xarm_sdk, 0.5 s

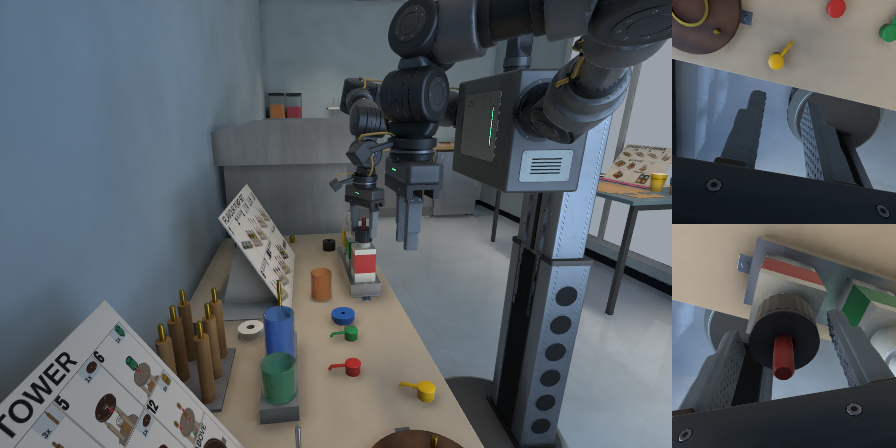R 442 41 182, 0 0 -100, 56 -83 0, 64. L 423 456 302, 0 0 -100, 10 -100 0, 28. Base. Camera 552 981 486, -4 -96 -29, -100 4 -1
right.set_servo_cartesian([442.2, 41.3, 182.1, 179.9, -0.1, 34.2])
right.set_gripper_position(493)
left.set_servo_cartesian([423.4, 456.3, 301.9, -179.8, -0.1, 5.6])
left.set_gripper_position(220)
base.move(0.0, 0.0, 0.0)

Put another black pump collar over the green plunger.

right.set_servo_cartesian([442.3, 40.9, 253.3, 179.9, -0.1, 34.2])
right.set_gripper_position(539)
left.set_servo_cartesian([423.1, 456.2, 302.0, -179.7, -0.1, 5.6])
